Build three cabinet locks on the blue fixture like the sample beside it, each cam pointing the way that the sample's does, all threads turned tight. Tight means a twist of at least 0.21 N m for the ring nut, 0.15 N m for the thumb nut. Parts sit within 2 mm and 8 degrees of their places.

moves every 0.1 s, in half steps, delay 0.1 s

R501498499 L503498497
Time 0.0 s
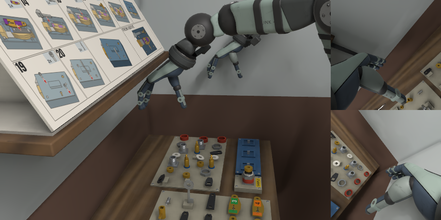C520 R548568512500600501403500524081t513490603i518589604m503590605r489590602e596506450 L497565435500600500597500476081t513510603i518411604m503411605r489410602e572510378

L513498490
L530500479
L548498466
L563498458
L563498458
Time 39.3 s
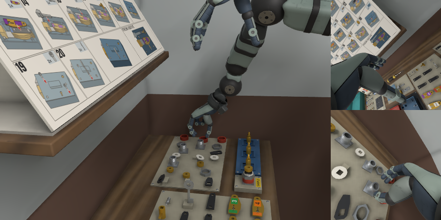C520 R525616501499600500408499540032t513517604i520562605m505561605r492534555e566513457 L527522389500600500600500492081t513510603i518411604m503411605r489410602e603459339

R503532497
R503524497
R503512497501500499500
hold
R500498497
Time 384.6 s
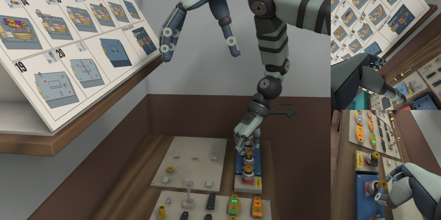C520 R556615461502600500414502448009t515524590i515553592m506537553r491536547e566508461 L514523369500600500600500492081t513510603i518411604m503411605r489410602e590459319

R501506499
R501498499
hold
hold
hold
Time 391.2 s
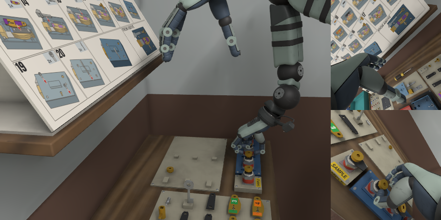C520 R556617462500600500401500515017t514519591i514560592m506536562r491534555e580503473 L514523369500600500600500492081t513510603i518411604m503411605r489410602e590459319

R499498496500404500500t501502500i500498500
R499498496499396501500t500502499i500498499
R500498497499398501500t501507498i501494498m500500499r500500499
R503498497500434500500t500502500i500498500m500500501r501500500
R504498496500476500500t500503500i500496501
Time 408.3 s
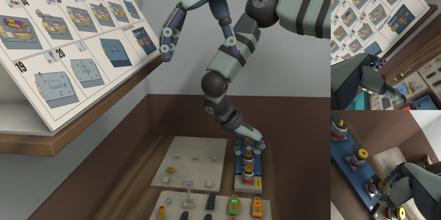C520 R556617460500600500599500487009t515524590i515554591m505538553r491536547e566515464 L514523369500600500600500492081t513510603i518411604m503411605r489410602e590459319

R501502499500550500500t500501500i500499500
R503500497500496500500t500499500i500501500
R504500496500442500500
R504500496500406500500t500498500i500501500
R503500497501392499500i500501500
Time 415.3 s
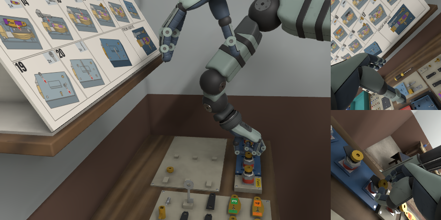C520 R556618460500600500599500487011t515523590i515555591m505538553r491536547e566517464 L514523369500600500600500492081t513510603i518411604m503411605r489410602e590459319

R506498503500392500500t500497500i500505500
R504498501500392500500i500503500
R503498500501392501500m500499504r500499504
R501498499501394501500m500498506r500498505
R501498499500394500500t499500500m500499507r500498506
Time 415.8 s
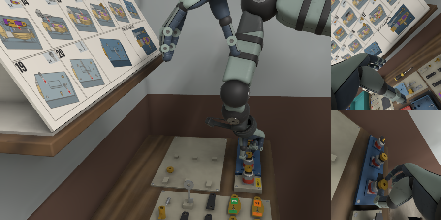C520 R557618461500600500562500578017t515520590i514559591m505538553r491536547e559509449 L514522369500600500600500492081t513510603i518411604m503411605r489410602e590459319

R500498500500392500500m500500505r500499505e496492484
R500498500500392503500m500500504
R500498500500402503500r500500502
R500498500500418503500
R500500500500428500500r500500501e521488536
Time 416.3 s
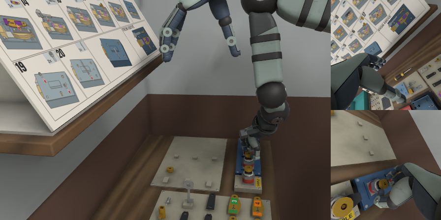C520 R557618461500600500469500595016t514520590i514559591m505536562r491534555e558507446 L514523369500600500600500492081t513510603i518411604m503411605r489410602e590459319

R500500500500436500500e529480541
R500498500500446500500
R499498499500454500500
R500498497500458500500
R500498497500460500500
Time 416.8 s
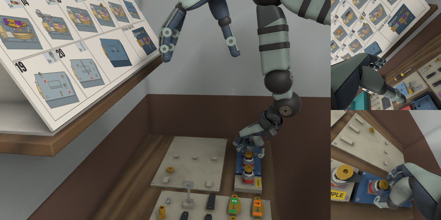C520 R557618461501600500423501564016t514520590i514559591m505536562r491534555e568502461 L514523369500600500600500492081t513510603i518411604m503411605r489410602e590459319

R500498497500456500500
R499498496499448501500
R497498497499440501500
R497496497500436503500
R497496497500422503500
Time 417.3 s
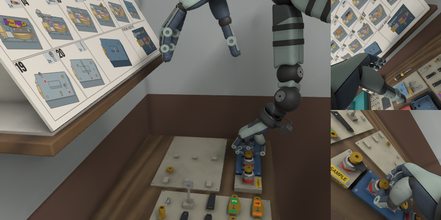C520 R557618462501600499403501524016t514520590i514559591m505536562r491534555e584504477 L514523369500600500600500492081t513510603i518411604m503411605r489410602e590459319

R500498497500406500500
R500498497500396500500t501504500i500496500
R500498494500394500500i500495500
R501498496500424500500
R503498497499468501500i500497500
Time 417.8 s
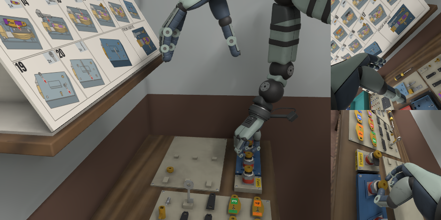C520 R556617461500600500419500441012t514522590i514556591m505536562r491534555e584504476 L514523369500600500600500492081t513510603i518411604m503411605r489410602e590459319

Rt500503499i501496498r500500499
Rt500509496i502490495m500500498r500500498
Rt501515493i503485491m500500497
R500498497501514499500i503486492r500500497
R500500497501554499500t501516493i503484492m500500497
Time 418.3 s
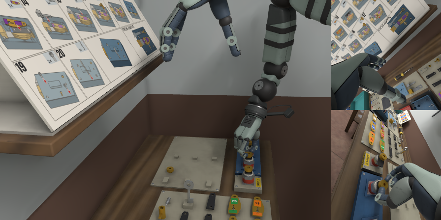C520 R556617461499600500429499430009t515524590i515554591m505536560r491534554e583504476 L514522369500600500600500492081t513510603i518411604m503411605r489410602e590459319

R503500497500590500500m500500497r500500498
R506500497500604500500t502515494i499486493r500500498
R504502499500600500500t504514494m500500497r500500498
R503502500500584500500t505512495i501488494r500500498
R504502499500570500500t503511495i502490495m500500498r500501498e483504491
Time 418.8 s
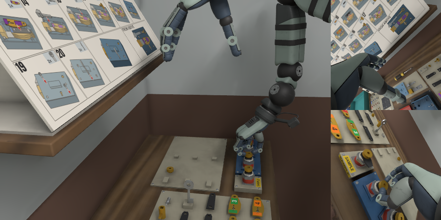C520 R556617461500600500400500497009t513524590i515553591m505536556r491534551e586504478 L514522369500600500600500492081t513510603i518411604m503411605r489410602e590459319

R504502499501564499500t502509496i502491496m500501498r500501498e469500477
R506502497501558499500r500501498
R504502496500548500500t501508497i501492497
R504502496500542500500m500501499r500501499
R503502497500542500500
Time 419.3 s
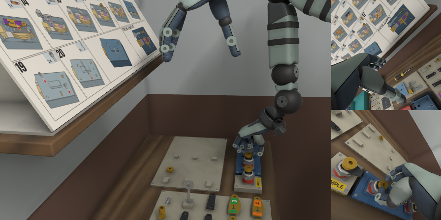C520 R557617462500600500414500552009t515524590i515554591m505537553r491535548e577502470 L514523369500600500600500492081t513510603i518411604m503411605r489410602e590459319

R503502497500542500500r500501499
R503502497500548500500
R503502497501556499500
R503502497501560499500
R503502494500568500500
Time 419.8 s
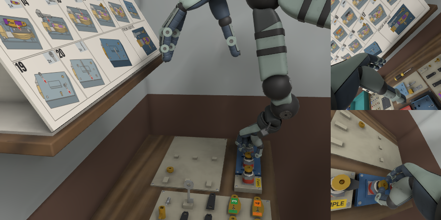C520 R557618462500600499444500583010t515524590i515554591m505538553r491536547e561505450 L514523369500600500600500492081t513510603i518411604m503411605r489410602e590459319

R504502496500586500500e485510470
R503502497501602499500t501507497
R501502496501606499500i501493497
R503502494500608500500
R503502494500610500500
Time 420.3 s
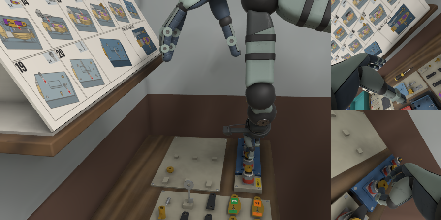C520 R557618461500600500512500599010t515524590i515554592m505538553r491536547e557507444 L514522369500600500600500492081t513510603i518411604m503411605r489410602e590459319

R501502496499608499500
R500502494499608499500
R500502494499610499500
R501502496500610500500t501508497i501492496
R501502496500596500500t501505498i501494498
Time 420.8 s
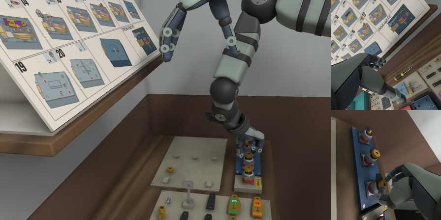C520 R557618460500600500594500534010t515524590i515554591m505538553r491536547e560512454 L514523369500600500600500492081t513510603i518411604m503411605r489410602e590459319

R501500496499558499500t500501500i500499500
R503500497500510500500t501499500i500501500
R503500497500456500500
R503500497499418501500t500498500i500501500
R504498499500404500500t500498500i500501500e474480447
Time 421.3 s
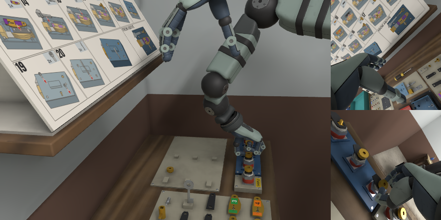C520 R556618460500600500600500505011t515523590i514555592m505538553r491536547e563514459 L514523369500600500600500492081t513510603i518411604m503411605r489410602e590459319

R503498500500402500500t499495501i499504500
R503498500500402500500t500497500
R503498500500402500500m500499502r500499502
R503498500501402501500m500500505r500498505
R500498500500402503500m500500505r500498506
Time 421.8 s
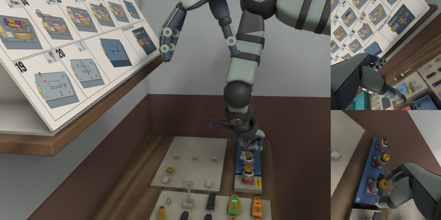C520 R557618461500600500557500582017t514519590i514559592m505538553r491536547e558508447 L514523369500600500600500492081t513510603i518411604m503411605r489410602e590459319

R500498500500402500500t499500501m500500505r500499505
R501498501500402500500m500500504r500500504e501500501
R501498501499402501500m500499504r500500503
R500498500500410503500t500501500m500499503
R500498500500428503500t501504499i501496499m500499501e518490533
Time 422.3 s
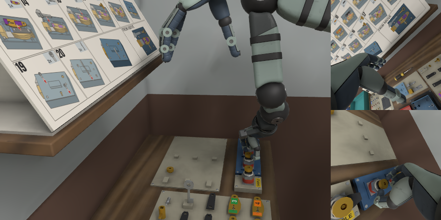C520 R557618461501600500468501595017t514519591i514559592m505537560r491534554e558506445 L514523369500600500600500492081t513510603i518411604m503411605r489410602e590460319

R500500500500446500500t500501500i500499500m500500501e517484523
R500500497500454500500t501505499i501495499m500500499r500500499e520482526
R500498497501456501500t500499500i500501500m500500501r500500501e525484534
R500496497501472501500t500499500
Rm500500501r500500501
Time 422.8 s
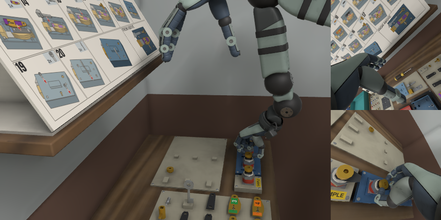C520 R557618461500600500424500565011t514523590i515556591m505536562r491534555e563503453 L514523369500600500600500492081t513510603i518411604m503411605r489410602e590459319

hold
hold
R500500497
Rt500501500i500499500
R501498499t500505500i500495500
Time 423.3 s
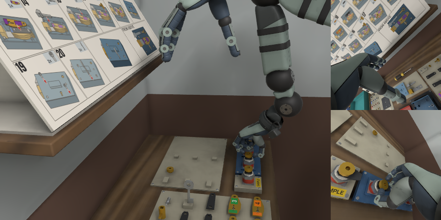C520 R557618461500600500421500561014t514521590i514558591m505536563r491534556e564502454 L514523369500600500600500492081t513510603i518411604m503411605r489410602e590459319

R501498499
Ri500495500
Rt500501499i500498499
Rt501507497i502492496m500500498r500500498
Rt502514493i503486492m500500497
Rt502516492i503485491r500500497
R501498499500502500500t502517492i503483491m500500497
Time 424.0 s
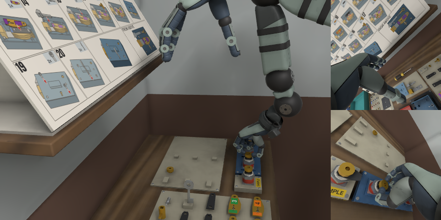C520 R557618461500600500421500562009t514524590i515554591m505536561r491534555e564502454 L514523369500600500600500492081t513510603i518411604m503411605r489410602e590459319

R503500497500516500500m500500497r500500498e478506466
R503500497500530500500r500500498
R503502497500538500500m500500497r500500498
R501502499500538500500
R503502500500538500500m500500497r500500498
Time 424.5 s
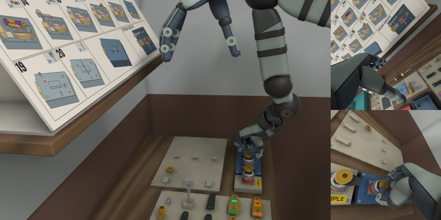C520 R557618461500600500434500575008t513525590i515554591m505537557r491534551e559504445 L514523369500600500600500492081t513510603i518411604m503411605r489410602e590459319

R504502499500538500500
R504502499500538500500
R504502499500538500500m500501498r500501498
R504502499501538499500
R504502499501538499500
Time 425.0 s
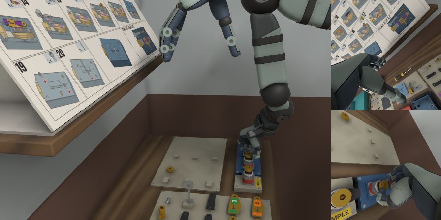C520 R557618461499600500464500593009t512525590i515554591m505537554r491534549e555505436 L514523369500600500600500492081t513510603i518411604m503411605r489410602e590459319

R504502499500540500500
R503500497500538500500t505517491i503484491r500501499
R503500497500538500500
R503502497500538500500
R501500496500538500500
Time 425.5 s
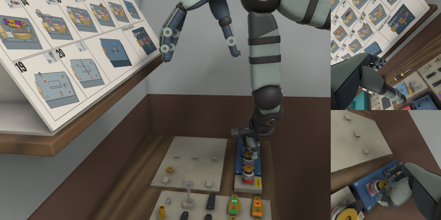C520 R557618461500600500498500600008t512525590i518554591m505538553r491536547e555505434 L514523369500600500600500492081t513510603i518411604m503411605r489410602e590459319

R500500497500536500500
R500500497500536500500
R501500496500538500500t507515492i499484491
R503500497500538500500
R503500497499538501500
